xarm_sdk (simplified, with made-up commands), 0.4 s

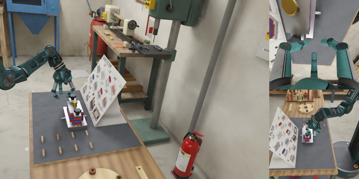R 485 236 123, 0 0 -100, -89 45 0, 45, tips 0 -28 151, 28 16 153, -28 16 152. Base. Camera 305 -897 757, 44 78 -44, 90 -42 14
arm.set_servo_cartesian([485.2, 235.6, 122.9, 180.0, -0.1, -116.8])
arm.set_gripper_position(260)
arm.move_thumb(0.0, -28.4, 151.0)
arm.move_index(28.0, 16.1, 152.8)
arm.move_middle(-27.8, 16.1, 152.4)
base.move(0.0, 0.0, 0.0)

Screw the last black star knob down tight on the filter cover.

arm.set_servo_cartesian([520.0, 255.6, 122.1, 179.9, 0.1, -116.0])
arm.set_gripper_position(275)
arm.move_thumb(0.0, -32.2, 152.4)
arm.move_index(27.7, 16.3, 152.8)
arm.move_middle(-28.1, 16.3, 152.5)
base.move(0.1, 0.0, 0.1)
